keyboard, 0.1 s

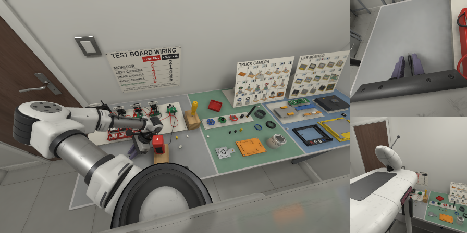R -236 632 230, -62 67 -41, -48 9 87, 22. Base. Head -11 52. Camera 654, 0 79 61, 100 0 0

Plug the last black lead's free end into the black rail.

> f2
